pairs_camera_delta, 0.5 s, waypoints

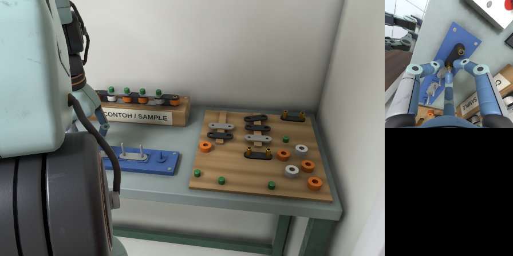R -237 35 719, 0 80 60, 15 -59 79, 22, tips 0 -19 146, 16 9 147, -16 10 147. Base. Camera 1326, -1 -82 -57

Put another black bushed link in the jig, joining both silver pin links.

position x=+44 y=-25 z=-18 rotation rx=-0.3 ry=-16.3 rz=-11.7 grip=+2 thumb thumb_x=+0 thumb_y=-1 thumb_z=+0 index index_x=+1 index_y=+1 index_z=+0 middle middle_x=-1 middle_y=+1 middle_z=+0 | base forward=+0 left=+0 turn_left=+0.0
